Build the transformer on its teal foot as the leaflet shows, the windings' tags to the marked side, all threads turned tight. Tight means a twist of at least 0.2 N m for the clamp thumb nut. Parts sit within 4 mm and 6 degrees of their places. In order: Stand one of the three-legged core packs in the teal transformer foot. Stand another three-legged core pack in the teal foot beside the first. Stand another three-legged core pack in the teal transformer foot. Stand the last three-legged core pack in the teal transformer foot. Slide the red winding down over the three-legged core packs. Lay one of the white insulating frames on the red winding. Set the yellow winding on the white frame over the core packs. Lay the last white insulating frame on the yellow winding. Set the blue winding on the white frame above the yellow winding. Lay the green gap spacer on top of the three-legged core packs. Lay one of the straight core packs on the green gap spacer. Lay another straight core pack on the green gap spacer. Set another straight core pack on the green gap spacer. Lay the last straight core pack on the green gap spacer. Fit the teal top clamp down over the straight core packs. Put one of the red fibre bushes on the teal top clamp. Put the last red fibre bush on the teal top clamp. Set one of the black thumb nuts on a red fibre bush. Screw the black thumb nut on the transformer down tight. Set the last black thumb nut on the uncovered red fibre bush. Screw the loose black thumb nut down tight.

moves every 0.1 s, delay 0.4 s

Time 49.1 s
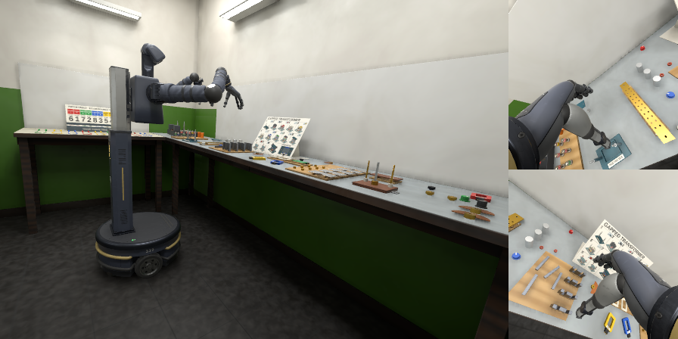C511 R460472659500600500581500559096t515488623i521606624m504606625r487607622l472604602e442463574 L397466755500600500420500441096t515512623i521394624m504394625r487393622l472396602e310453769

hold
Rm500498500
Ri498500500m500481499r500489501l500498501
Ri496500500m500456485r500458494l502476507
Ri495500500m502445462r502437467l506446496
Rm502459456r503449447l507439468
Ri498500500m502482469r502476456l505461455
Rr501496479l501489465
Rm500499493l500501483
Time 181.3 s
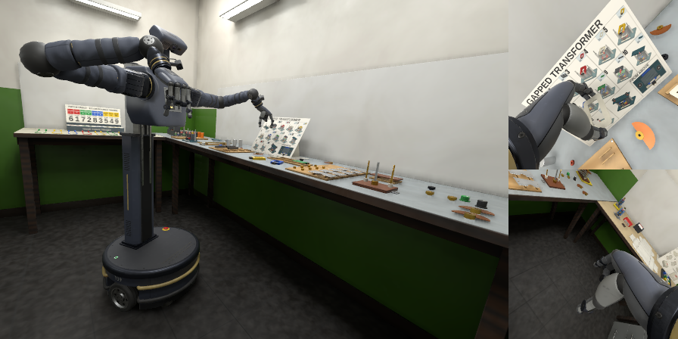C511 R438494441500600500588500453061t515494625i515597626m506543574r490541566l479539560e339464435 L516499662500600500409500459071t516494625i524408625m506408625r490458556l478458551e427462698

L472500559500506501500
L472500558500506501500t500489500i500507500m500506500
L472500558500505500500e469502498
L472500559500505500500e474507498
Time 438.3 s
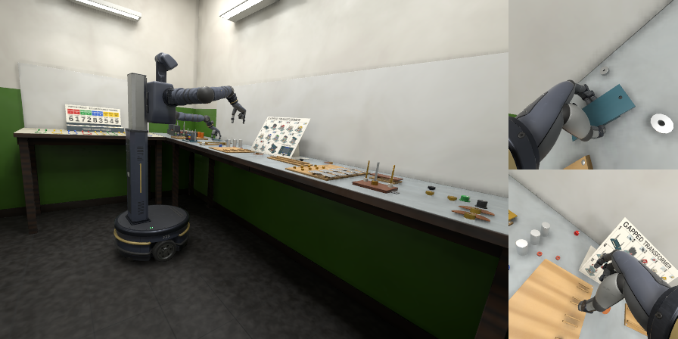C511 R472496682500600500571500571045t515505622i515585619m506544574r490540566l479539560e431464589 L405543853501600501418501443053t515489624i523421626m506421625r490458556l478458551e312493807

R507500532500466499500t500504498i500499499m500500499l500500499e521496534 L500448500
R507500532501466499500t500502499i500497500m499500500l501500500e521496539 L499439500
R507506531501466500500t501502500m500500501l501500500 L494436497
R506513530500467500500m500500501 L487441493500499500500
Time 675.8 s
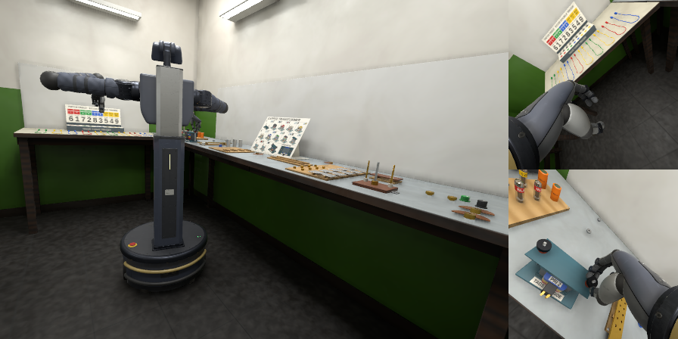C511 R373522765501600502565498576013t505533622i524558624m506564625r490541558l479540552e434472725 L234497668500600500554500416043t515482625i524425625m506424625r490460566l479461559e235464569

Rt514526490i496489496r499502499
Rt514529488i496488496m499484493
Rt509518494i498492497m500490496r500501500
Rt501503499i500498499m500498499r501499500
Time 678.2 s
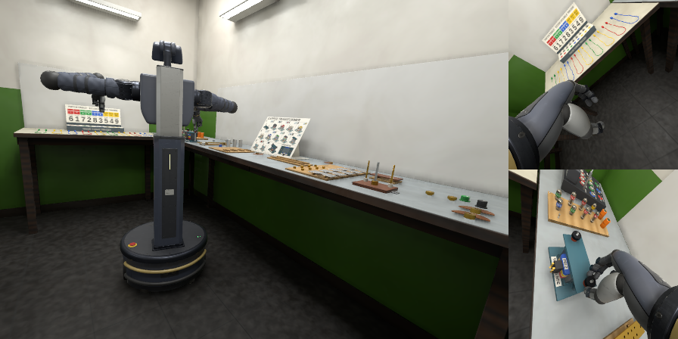C511 R373521765500600502495498600021t514527625i524563626m506564626r490541566l479539560e453470717 L234496668500600500554500416043t515482625i524425625m506424625r490460566l479461559e235464569

R500500501500508500500t507541479m499483491r500500497
R500500501499527500500t507539481m500484492r500500497l501501497
R500500501499544500500t507536483i495481492m501486493e463502516
R499500502500552500500t507531487i494483494m502491496r500500497l500500498
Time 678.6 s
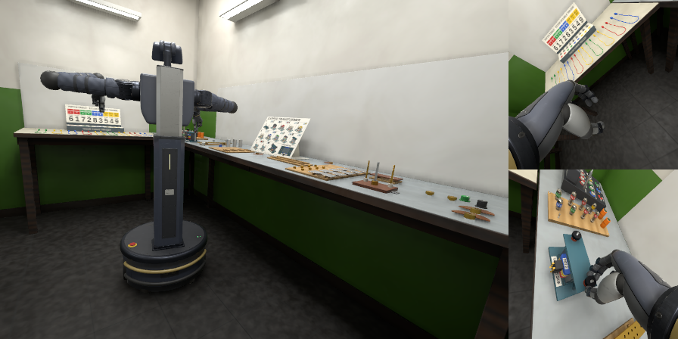C511 R374521765500600502495498600015t513531624i524562625m505561624r490541563l479539557e454470717 L234496668500600500554500416043t515482625i524425625m506424625r490460566l479461559e235464569

R499500501501545499500t510525490i494486495m501493497l500500498
R500499501501526499500t514521493i495489496m500494498r500501497l500500498
Rt516517495i496491497m500493498l500501498
Rt515516496i497492497m501493498r499501498
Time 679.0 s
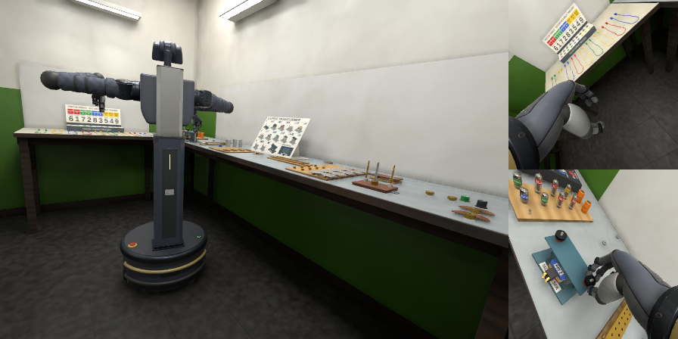C511 R374521764500600501547500588012t507533623i527559625m505560623r490541560l479540554e441471723 L234496668500600500554500416043t515482625i524425625m506424625r490460566l479461559e235464569

Rt514515496i497493497m501491497r499501498l500501499
Rm500492497l500501499
Rt512517495i497492497m500491497r500501499
Rt512521493i497489496m499490496
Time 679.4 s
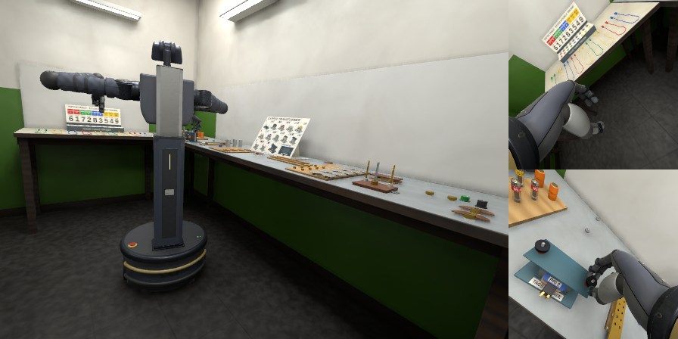C511 R373521765501600501565498576016t511531624i525560625m506563625r490542557l479541552e434473725 L234496668500600500554500416043t515482625i524425625m506424625r490460566l479461559e235464569

Rt512525490i496487495m500488495
Rt507516495i498492497m500493497
Rt501503500i500499500m500499500
Rt500499500i500501500m500501500
Rt500497500i500503500m500503500
Rt501497500i499504500m500504500
Rt501495500i500507500m500506500r500499501l500499501
Rt502495500i499507500m500504500r500497503
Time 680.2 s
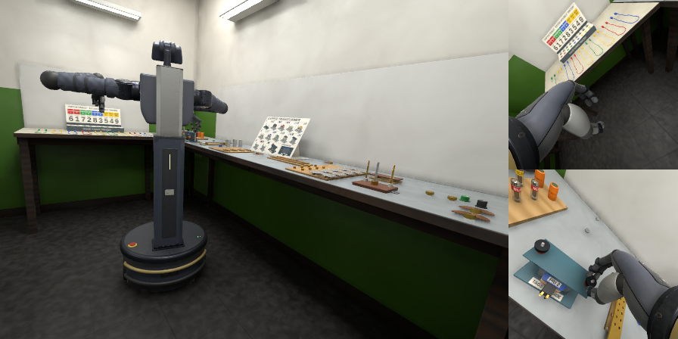C511 R373521765501600501565498576018t511529624i526561625m506564625r490542556l478542551e435473725 L234496668500600500554500416043t515482625i524425625m506424625r490460566l479461559e235464569

Rt502497500r500498506l500498505
R499500499t502499500i499502500l501499504
hold
Rt501501500r500500502l501499503
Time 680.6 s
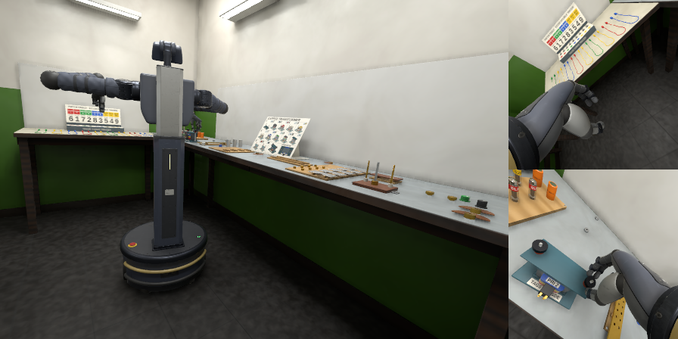C511 R374521765501600501566498575028t512525624i525567625m506569625r490542557l478541551e435473724 L234496668500600500554500416043t515482625i524425625m506424625r490460566l479461559e235464569

R501500500r500500502
Rr500500502
Rr500500502l500500502
Rr500500502
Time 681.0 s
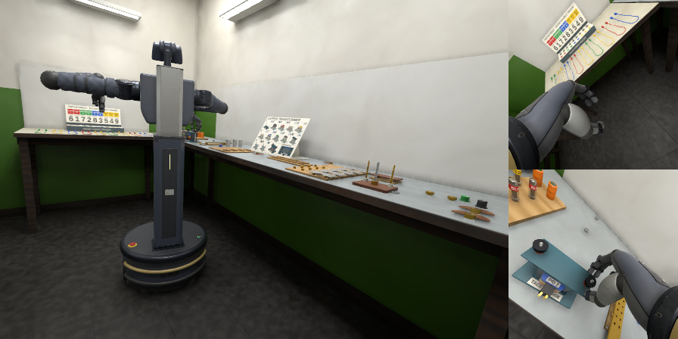C511 R374521765501600501566498575032t514523624i524570625m506570625r490540562l479539556e435473725 L234496668500600500554500416043t515482625i524425625m506424625r490460566l479461559e235464569

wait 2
Rt500498500i500501500m500502500
hold
R500497500e499492501
R500490500e501485501
R500479500e500476502
R500465500e500465500
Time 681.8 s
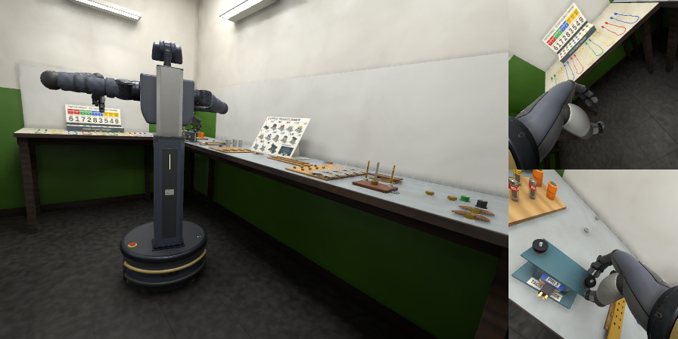C511 R374521765501600501566498575032t515523624i524570625m506571625r490540566l479539559e435473724 L234496668500600500554500416043t515482625i524425625m506424625r490460566l479461559e235464569

R501453500499499500500e503454497
R503445498499495500500e507446492
R508447497500489500500t501493500i500507500m500507500e516455488
R515458494500480500500t501487500i500513500m500513500e531476485
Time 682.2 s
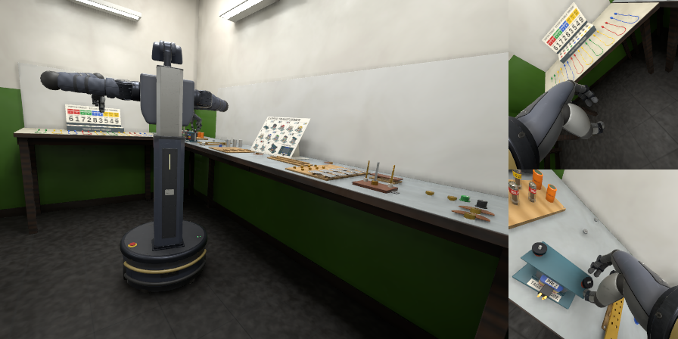C511 R374515765501600501566498575034t514522624i524571625m506572625r490540566l479539559e435463725 L234496668500600500554500416043t515482625i524425625m506424625r490460566l479461559e235464569

R521473493500473500500e543493482
R525488492500469500500t500493500e549505479
R524496492500468500500e549511477
R521499492500471500500
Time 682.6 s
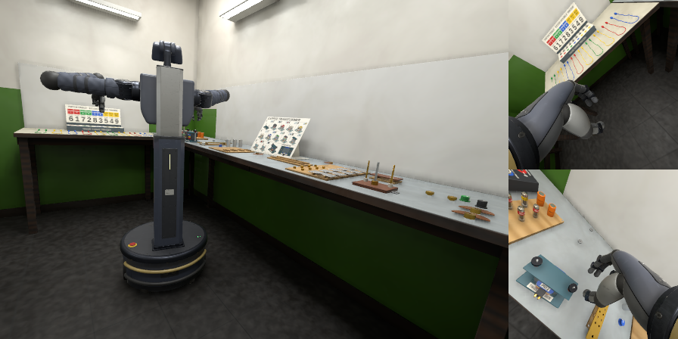C511 R376493764501600501556498583041t515519624i524575625m506575625r490540566l479539559e442445720 L234496668500600500554500416043t515482625i524425625m506424625r490460566l479461559e235464569

R517500494500476500500
R511501496500484500500
R506500498500491500500
R503500499500496500500
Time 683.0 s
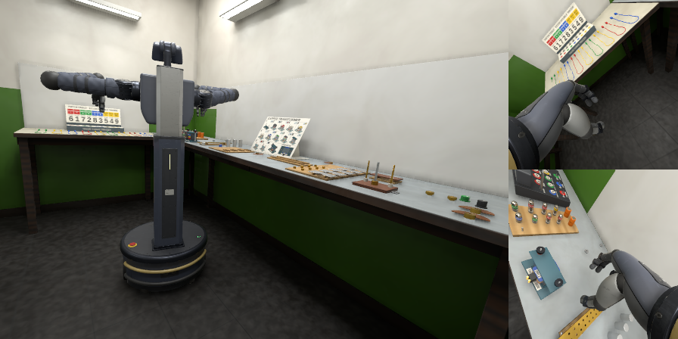C511 R387488760500600502510498600060t515509624i524584625m506585625r490540566l479539559e462449711 L234496668500600500554500416043t515482625i524425625m506424625r490460566l479461559e235464569

hold
R500500500
hold
hold
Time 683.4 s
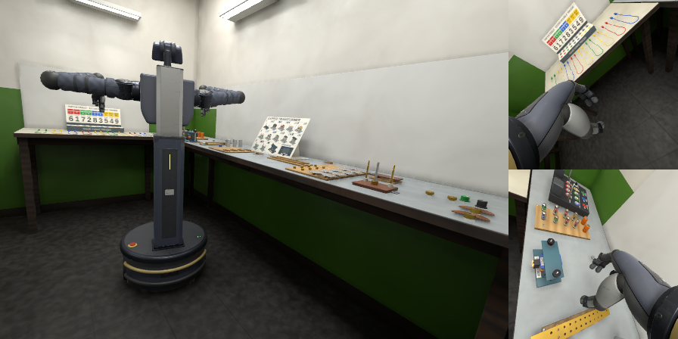C511 R390488759500600502493498600060t515509624i524584625m506585625r490540566l479539559e468452706 L234496668500600500554500416043t515482625i524425625m506424625r490460566l479461559e235464569

hold
hold
hold
hold
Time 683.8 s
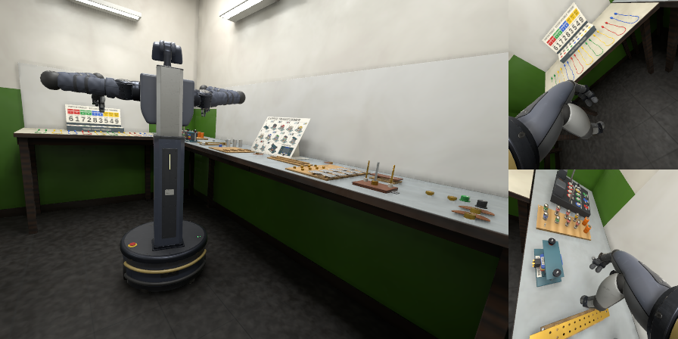C511 R390488759500600502493498600060t515509624i524584625m506585625r490540566l479539559e468452706 L234496668500600500554500416043t515482625i524425625m506424625r490460566l479461559e235464569

hold
hold
hold
hold
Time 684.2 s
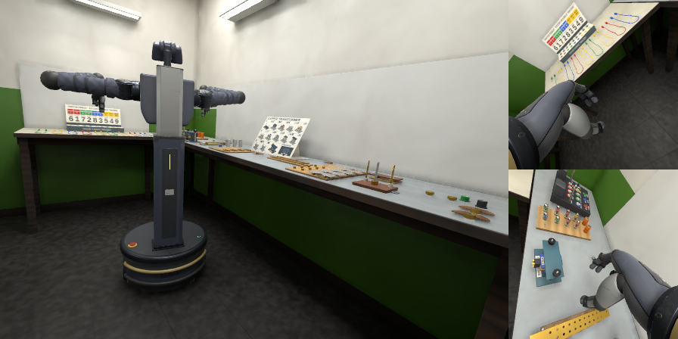C511 R390488759500600502493498600060t515509624i524584625m506585625r490540566l479539559e468452706 L234496668500600500554500416043t515482625i524425625m506424625r490460566l479461559e235464569

done
